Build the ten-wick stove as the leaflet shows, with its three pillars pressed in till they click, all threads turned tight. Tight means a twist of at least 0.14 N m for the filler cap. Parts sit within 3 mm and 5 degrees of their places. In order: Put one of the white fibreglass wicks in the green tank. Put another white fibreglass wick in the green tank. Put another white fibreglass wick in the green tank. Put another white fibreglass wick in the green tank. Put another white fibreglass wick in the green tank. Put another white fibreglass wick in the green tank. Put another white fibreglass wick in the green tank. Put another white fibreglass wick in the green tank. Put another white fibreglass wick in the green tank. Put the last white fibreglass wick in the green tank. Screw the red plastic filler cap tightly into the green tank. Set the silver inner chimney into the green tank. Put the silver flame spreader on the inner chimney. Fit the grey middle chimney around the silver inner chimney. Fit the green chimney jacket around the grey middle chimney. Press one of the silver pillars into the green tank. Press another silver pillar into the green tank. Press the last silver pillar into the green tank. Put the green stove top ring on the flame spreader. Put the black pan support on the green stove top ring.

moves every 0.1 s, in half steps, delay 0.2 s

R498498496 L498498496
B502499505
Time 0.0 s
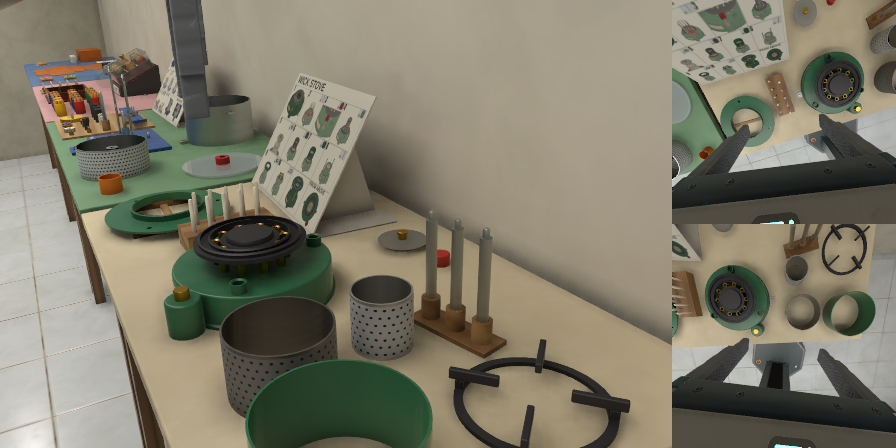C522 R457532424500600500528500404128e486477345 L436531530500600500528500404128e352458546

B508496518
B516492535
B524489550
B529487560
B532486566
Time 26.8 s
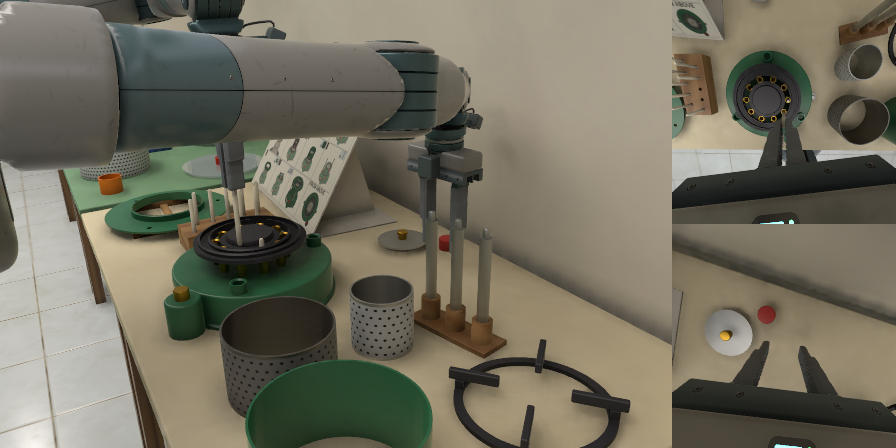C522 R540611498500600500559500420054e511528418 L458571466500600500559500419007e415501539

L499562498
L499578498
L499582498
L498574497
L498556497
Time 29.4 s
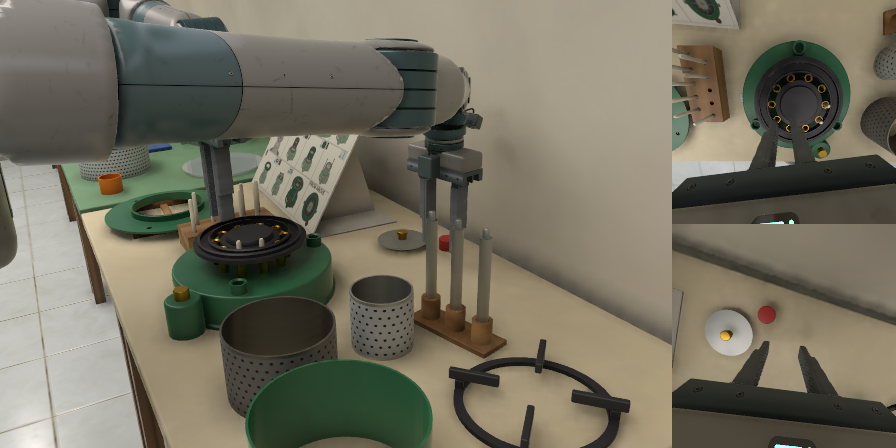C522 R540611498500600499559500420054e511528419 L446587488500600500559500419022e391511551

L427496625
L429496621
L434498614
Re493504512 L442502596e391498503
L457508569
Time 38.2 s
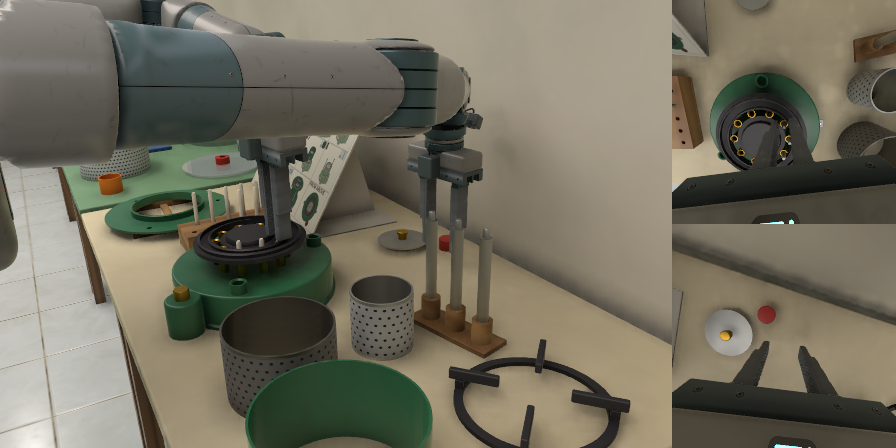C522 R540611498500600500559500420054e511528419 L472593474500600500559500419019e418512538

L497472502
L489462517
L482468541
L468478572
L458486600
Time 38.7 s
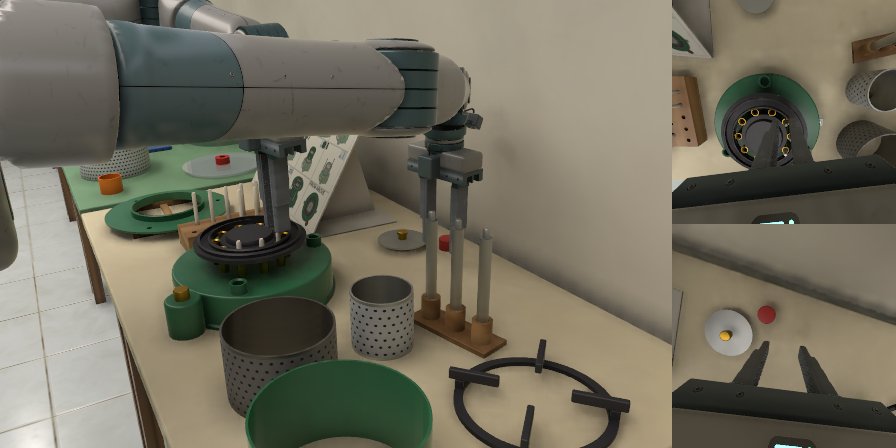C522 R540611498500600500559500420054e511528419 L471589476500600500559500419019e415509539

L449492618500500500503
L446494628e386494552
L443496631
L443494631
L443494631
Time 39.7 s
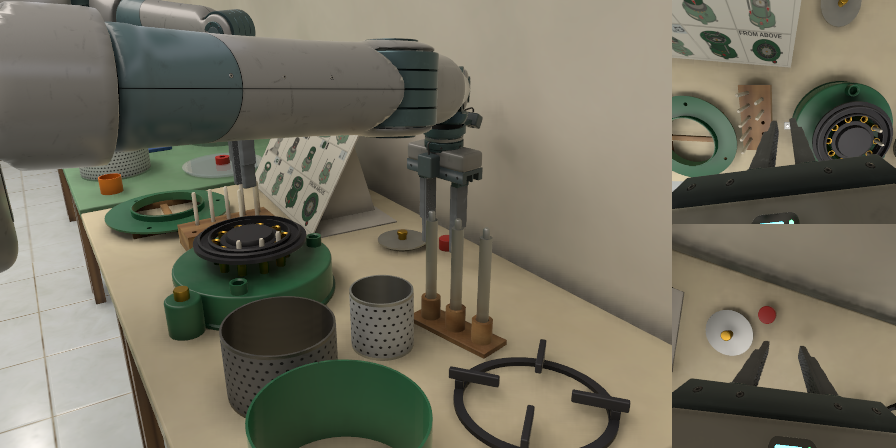C522 R540610498500600499559500420054e511528419 L451587526501600499559499419022e372508556

L487514530
L494512513
hold
hold
hold
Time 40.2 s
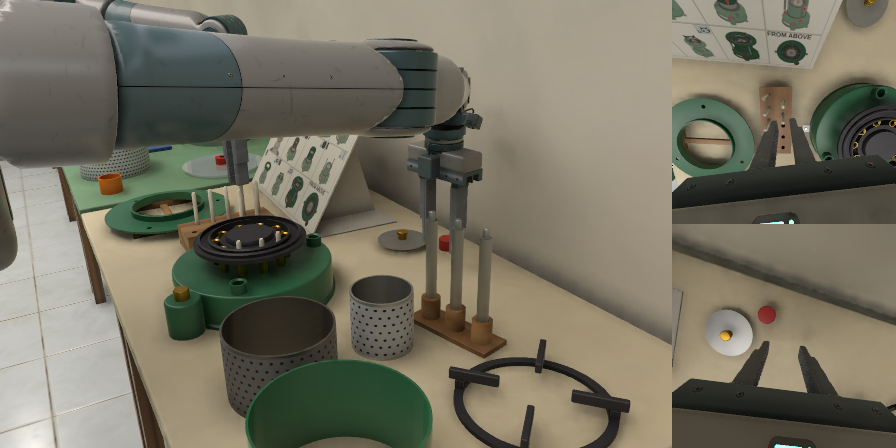C522 R540611498500600499559500420054e511528418 L448589534500600500559500419022e366510557

hold
L498510497
L496522498501500502500
L496530498
L497528499
L499518498
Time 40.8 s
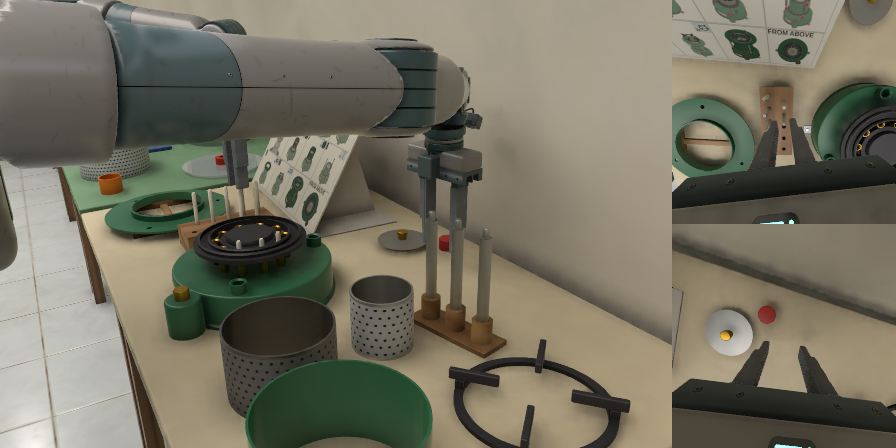C522 R540610498500600499559500420054e511528419 L447591534500600500559500419022e366511557

hold
hold
L498498497500500500478
hold
hold
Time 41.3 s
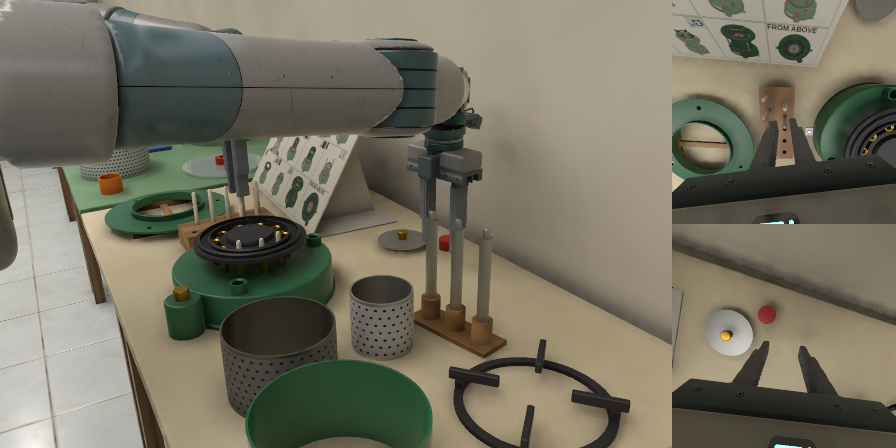C522 R540611498500600499559500420054e511528419 L447595534500600500559500419022e367512557

L501498497
L501494497
L501476497
L501452497
L499416496
L500388493e499450498
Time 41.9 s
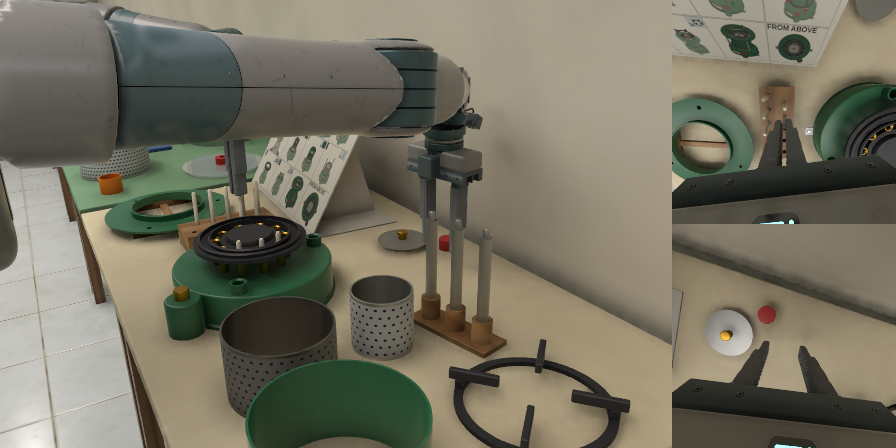C522 R540611498500600499559500420054e511528419 L447593534500600500559500419007e366511557

L501378476e507440496
L501386451
L503414414
L505442384
L505466362
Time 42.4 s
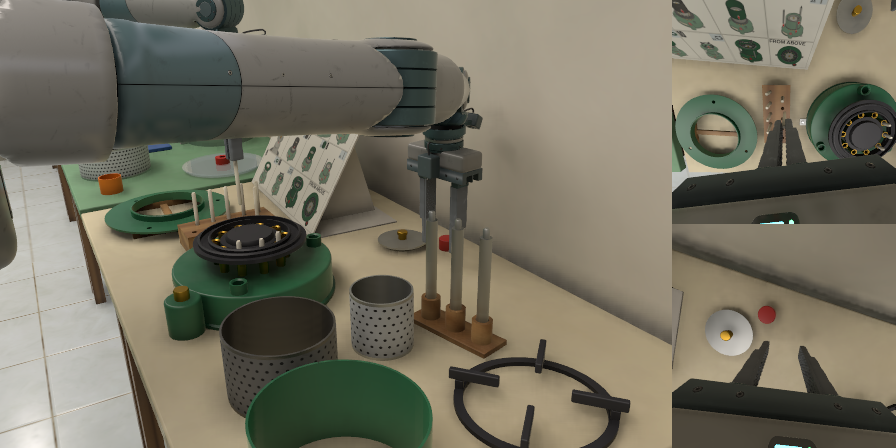C522 R540611498500600499559500420054e511528419 L448573530500600500559500419007e367501556

L505476352
L505482348e588472477
L505482348
L506484350
L506484350
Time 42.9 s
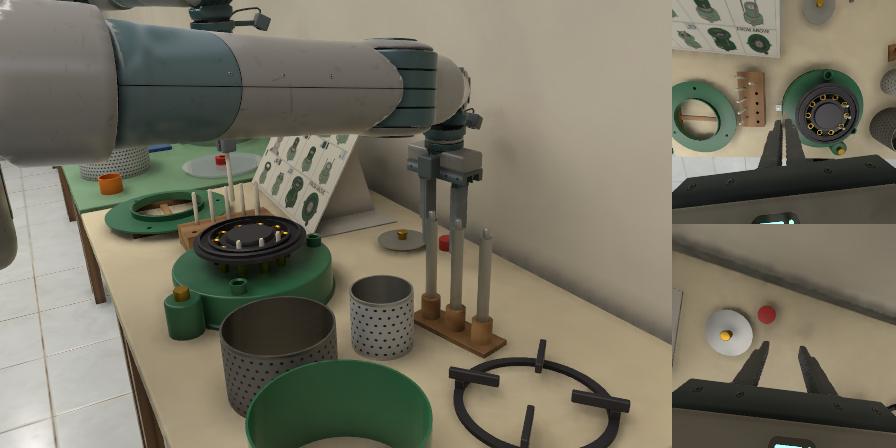C522 R540611498500600499559500420054e511528419 L449566503500600501559501419007e383495552

L505486362
L505490377
L502502410
L500512442
L500514471
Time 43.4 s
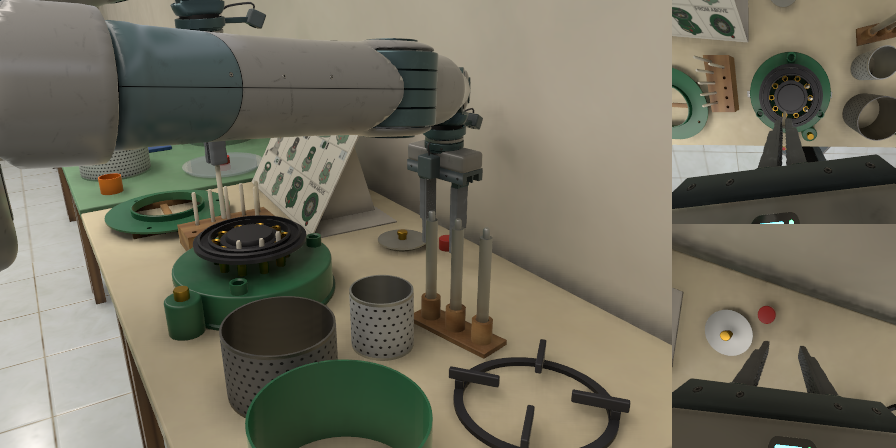C522 R540611498500600499559500420054e511528419 L450564476500600501559501419007e403490543

hold
L498504494
hold
hold
hold
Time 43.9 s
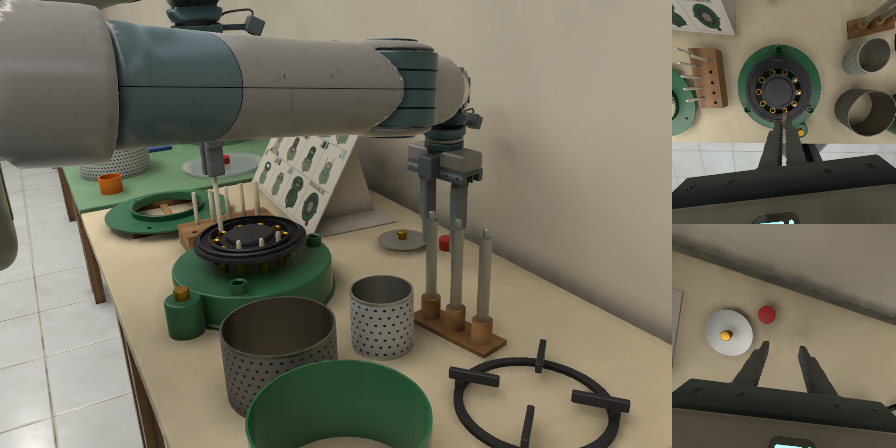C522 R540611498500600499559500420054e511528419 L450566471500600500559500419007e406491542

hold
L496508498
L496520498
L496530498
L496534498
L498536497
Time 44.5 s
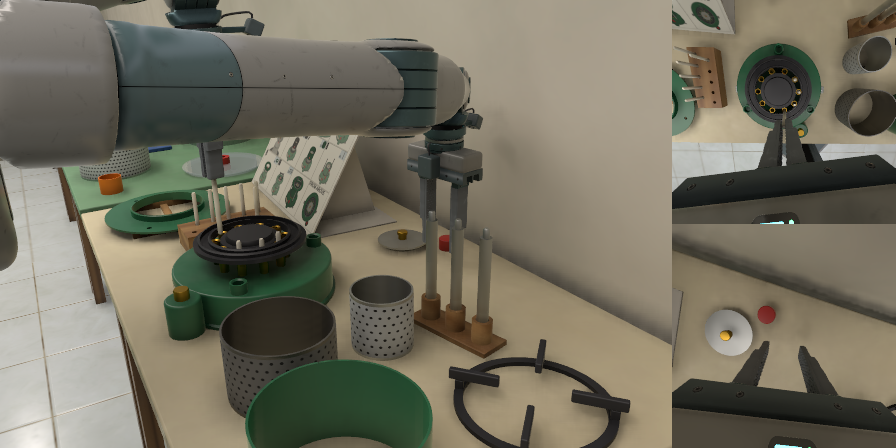C522 R540611498500600500559500420054e511528419 L450568470499600500559500419007e407493542

L499538498
L499550498
L499564498
L499576498e510550501
L499582498
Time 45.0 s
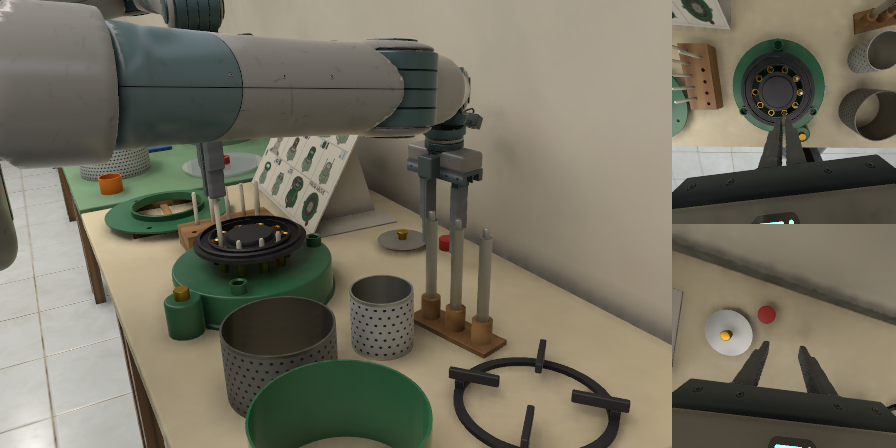C522 R540611498500600500559500420054e511528419 L450576470499600500559501419007e408499543

L499572498
L499556498
L498536497
L499520498
L499510498
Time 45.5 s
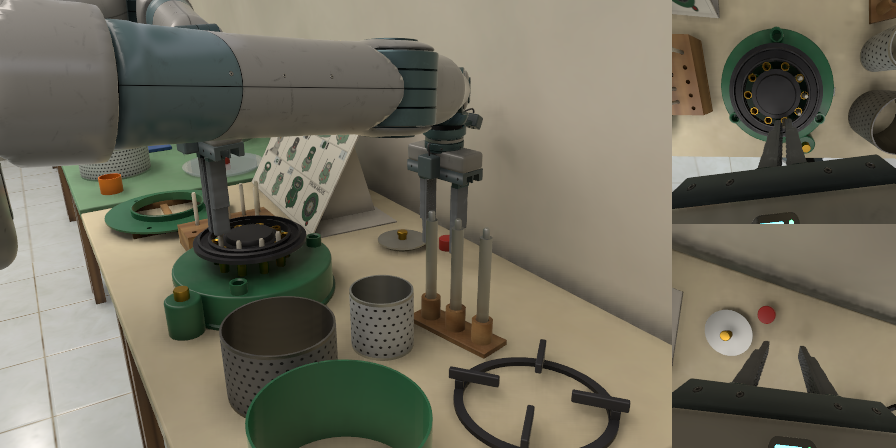C522 R540611498500600500559500420054e511528419 L450591470499600500559500419007e409508543

hold
hold
hold
L499498498500500500512
hold
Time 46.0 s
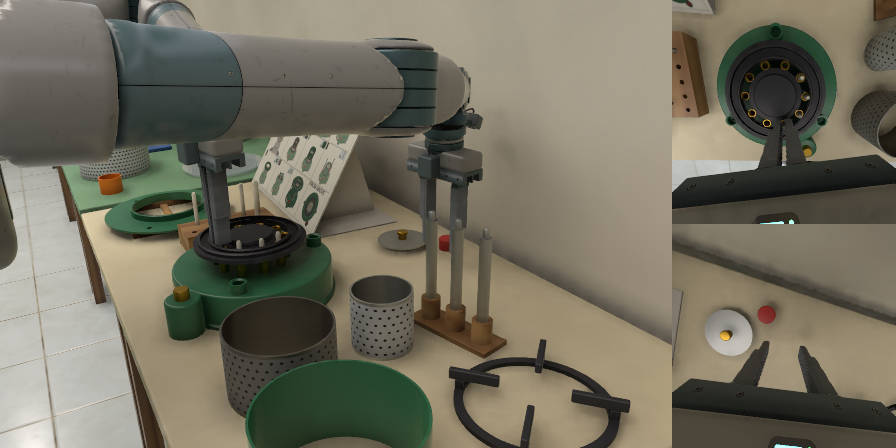C522 R540611498500600500559500420054e511528419 L450593470500600500559500419007e410509543

hold
hold
L499496498
L498480501
L498466508
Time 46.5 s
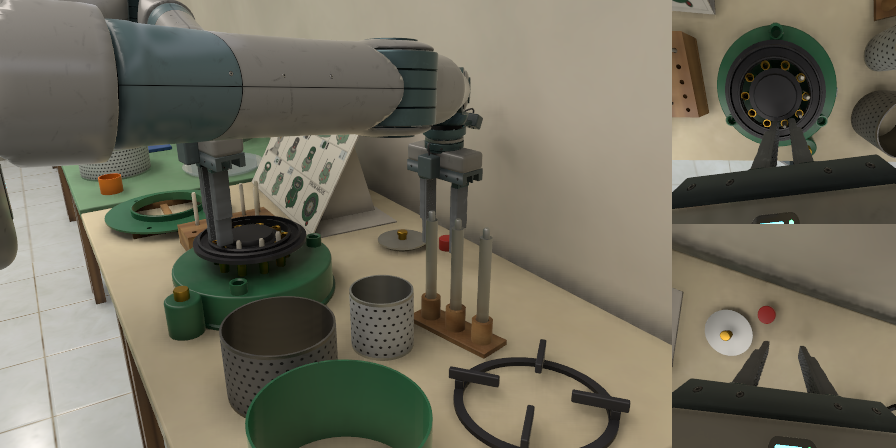C522 R540611498500600499559500420054e511528419 L450593470500600500559500419019e409509543

L501464533
L503472563
L505484598
L508490624500498500503
L507494640
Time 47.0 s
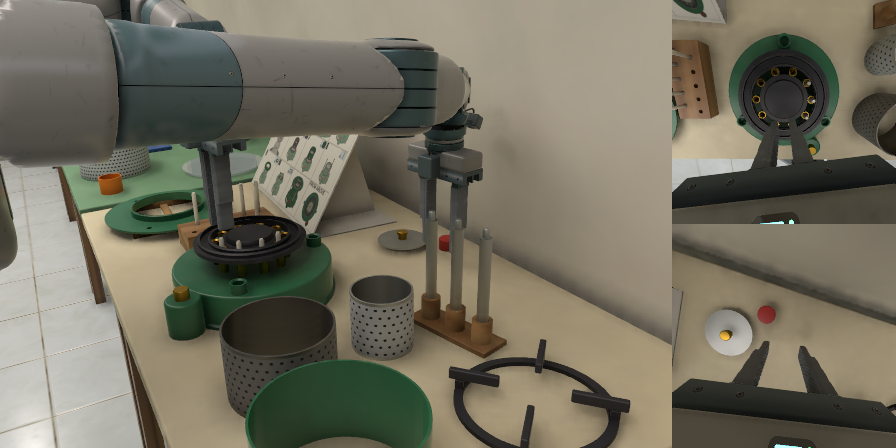C522 R540610498500600500559500420054e511528419 L450587479500600500559500419019e402506547

L508496646e401496535
L508496649502500499500
L509496648
L509496648
L508496646
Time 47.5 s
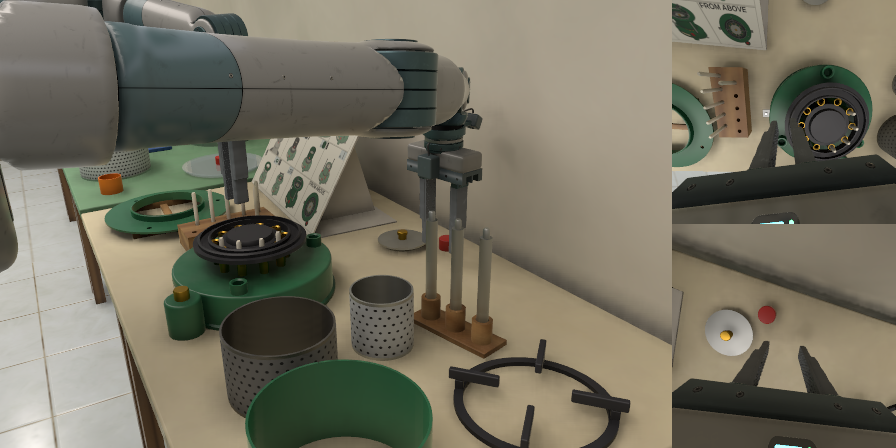C522 R540611498500600500559500420054e511528418 L452587508500600499559500420022e382506554

R498498497 L509498636
L507500618e474502505
L506508585
L503514551
L501516523
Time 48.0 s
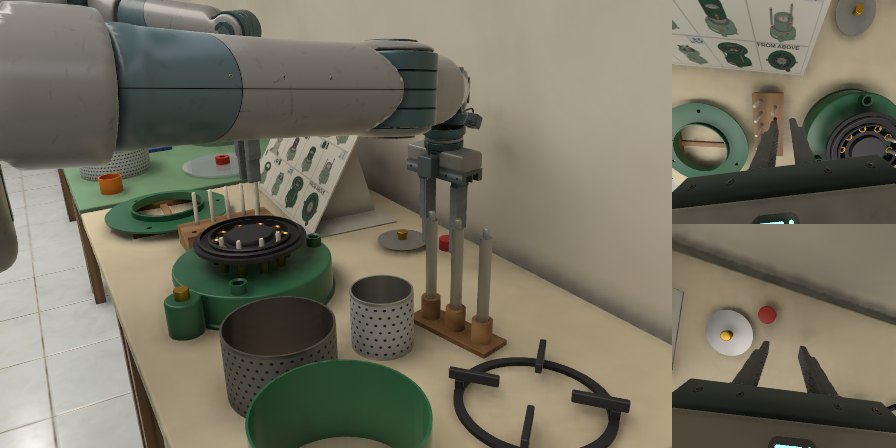C522 R540610498500600499559500420054e511528419 L454587534500600499559499420022e373507556

hold
L499504503
hold
hold
hold
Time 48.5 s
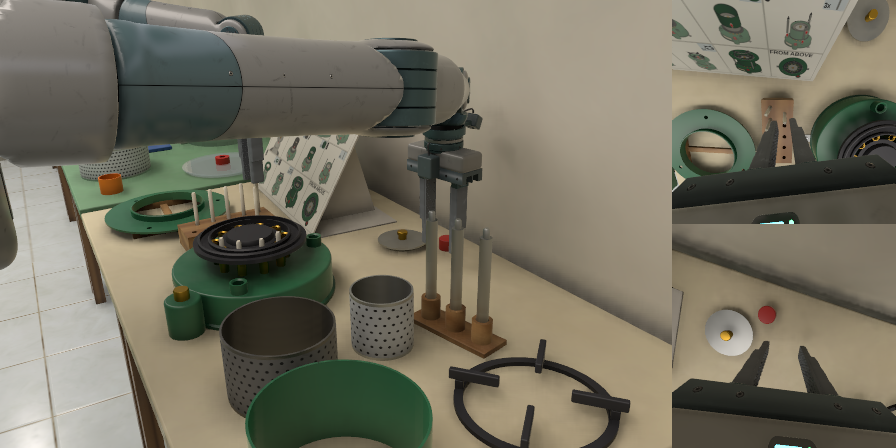C522 R540611498500600499559500420054e511528419 L454589538500600500559500420022e372508556

hold
hold
L499498496
L501496494
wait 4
L499510496
L499522496
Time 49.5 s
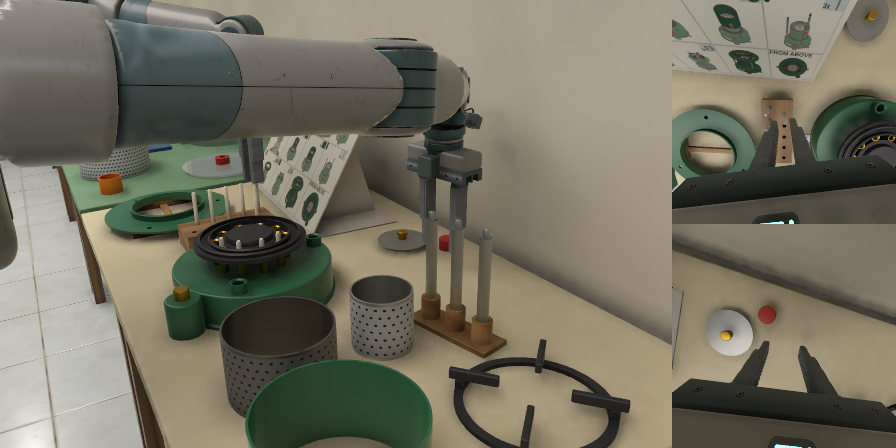C522 R540611498500600499559500420054e511528419 L455589538500600500559500420022e372508556

L499528496
L499526496
hold
L499508496
hold
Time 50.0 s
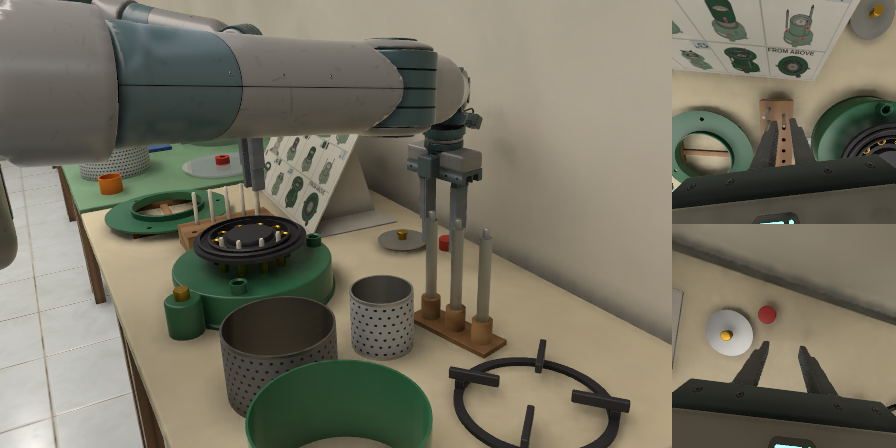C522 R540611498500600499559500420054e511528419 L455594537500600500559500420022e373510556

L501498497500500500478
hold
hold
hold
L498494497
L498476497
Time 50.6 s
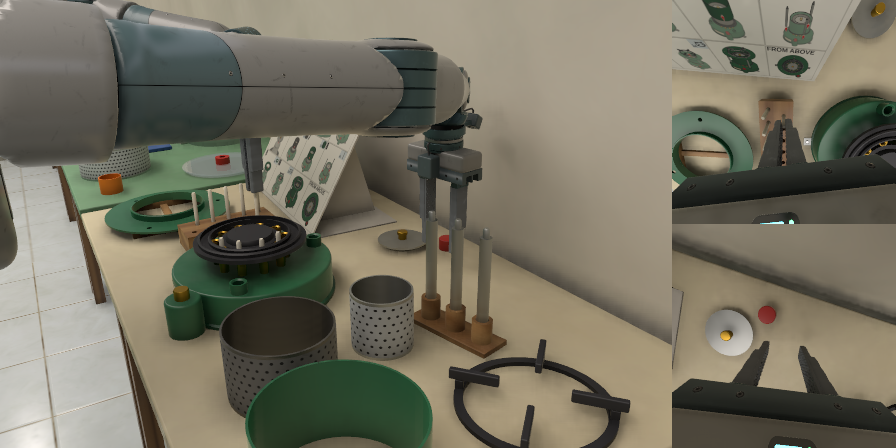C522 R540611498500600499559500420054e511528419 L455594537500600500559500420007e373510556

L499454498
L501422497
L500402493e501456497
L506402479e513450494
L511418459
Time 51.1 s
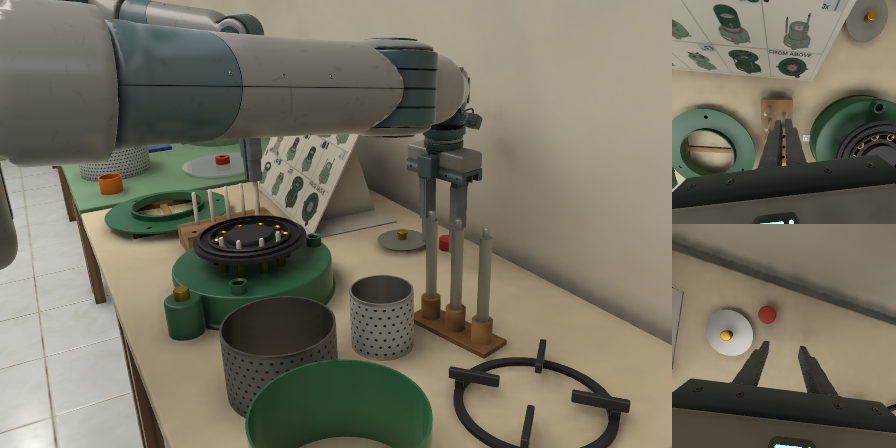C522 R540611498500600499559500420054e511528419 L455585537500600500559500420007e372506556

L523438427
L533450399
L541456377
L544458367
L543458363e593466467
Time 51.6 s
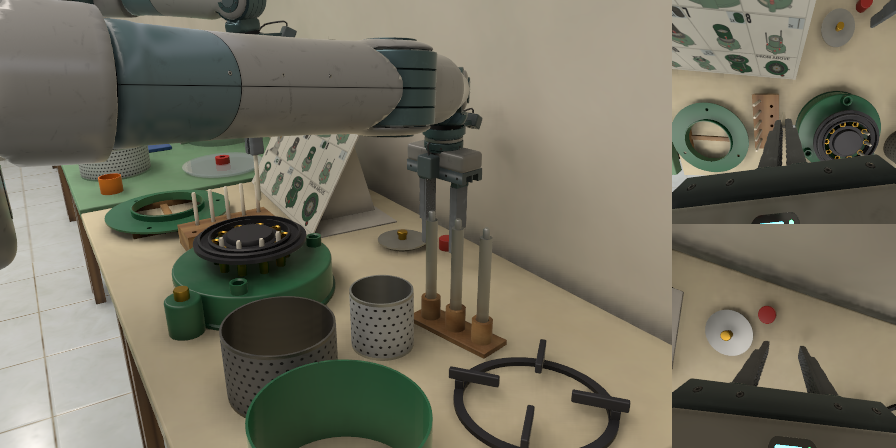C522 R540611498500600499559500420054e511528419 L460572523500600500560500420007e380498553

L543458363
L543458363
L543462366
L541474377
L533492394
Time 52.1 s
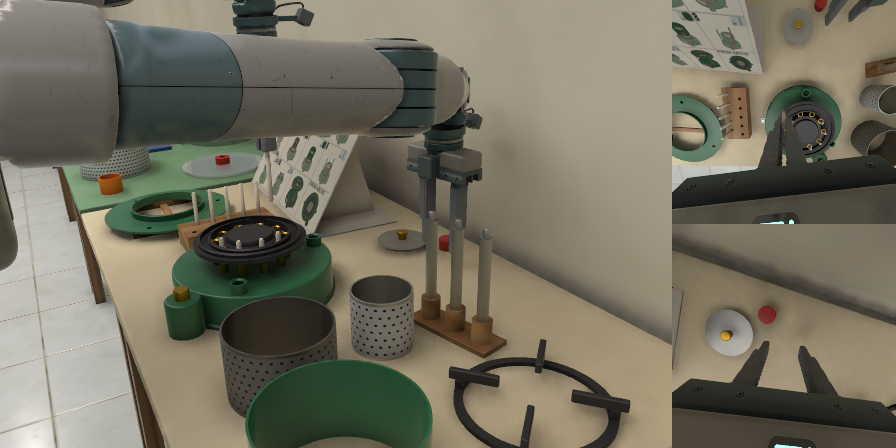C522 R540611498500600499559500420054e511528419 L469564497500600500560501420007e400491545

L522508425
L512520456
L504518481
L500512493
hold
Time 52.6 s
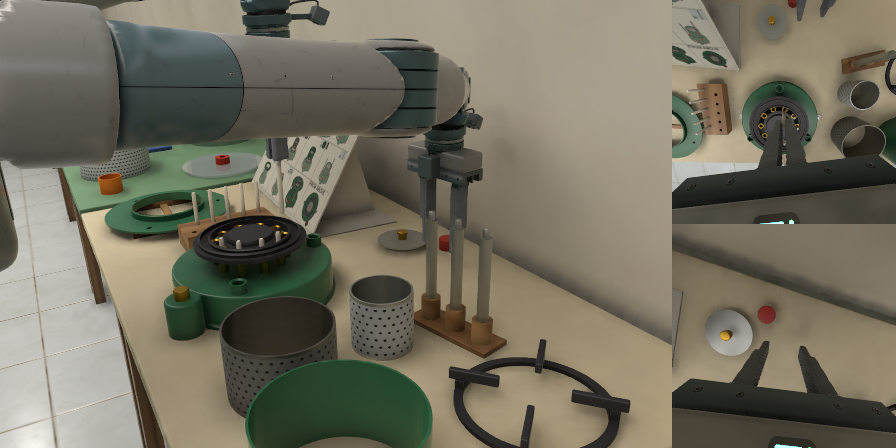C522 R540611498500600500559500420054e511528419 L473565482500600500559500420007e411491539

hold
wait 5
L497500499
hold
hold
hold
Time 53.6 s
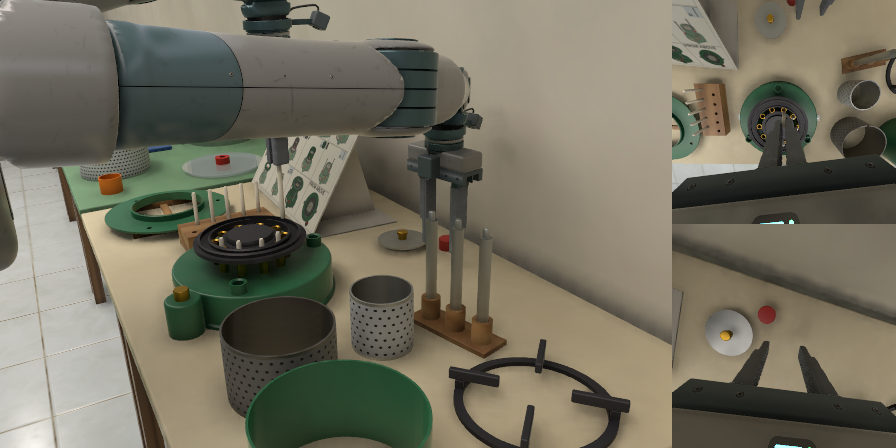C522 R540611498500600500559500420054e511528419 L473566482500600500559500420007e411492539

hold
L499508498e505500497
L499520498e504508499
L501530497
L499536498
L499536498
